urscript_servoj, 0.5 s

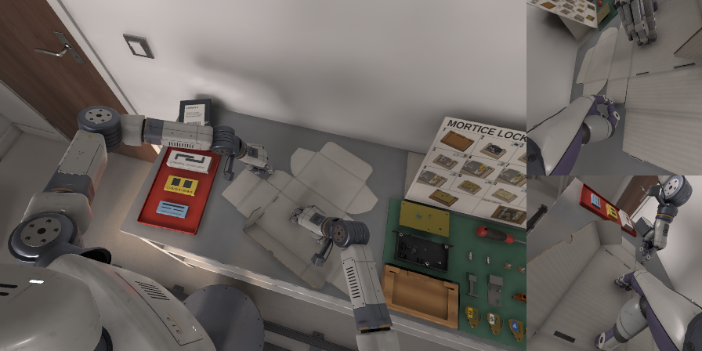R joints 47 35 -65 89 84 -59 -50, 507 -74 15, 2 2 -100, 3 100 2, 96, tips 15 -9 122, 21 106 124, 4 106 125, -13 107 122, -28 104 102. L joints 66 48 -92 93 65 -42 1, 564 201 19, 1 17 -98, -66 74 12, 0, tips 32 -78 95, 26 -106 122, 5 -40 64, -10 -38 59, -22 -37 54. Torso joints 777. Base. Camera 246 -159 946, 31 31 -90, 65 -76 -4
servoj([0.8220, 0.6100, -1.1371, 1.5466, 1.4633, -1.0215, -0.8744]) # right
rq_move(0) # right
set_thumb([0.015, -0.009, 0.122]) # right
set_index([0.021, 0.106, 0.124]) # right
set_middle([0.004, 0.106, 0.125]) # right
set_ring([-0.013, 0.107, 0.122]) # right
set_little([-0.028, 0.104, 0.102]) # right
servoj([1.1591, 0.8444, -1.6034, 1.6275, 1.1299, -0.7337, 0.0222]) # left
rq_move(255) # left
set_thumb([0.032, -0.078, 0.095]) # left
set_index([0.026, -0.106, 0.122]) # left
set_middle([0.005, -0.040, 0.064]) # left
set_ring([-0.010, -0.038, 0.059]) # left
set_little([-0.022, -0.037, 0.054]) # left
set_torso([0.777])
set_base([0.000, 0.000, 0.0000])

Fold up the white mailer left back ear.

servoj([0.8255, 0.6008, -1.1554, 1.5236, 1.4473, -1.0399, -0.8712]) # right
rq_move(30) # right
set_thumb([0.015, -0.008, 0.123]) # right
set_middle([0.005, 0.095, 0.128]) # right
servoj([0.9187, 0.8910, -1.4014, 1.4435, 1.8706, -0.5013, -0.6946]) # left
set_thumb([0.033, -0.078, 0.094]) # left
set_index([0.032, -0.114, 0.120]) # left
set_middle([0.005, -0.040, 0.065]) # left
set_base([0.000, 0.000, -0.0001])
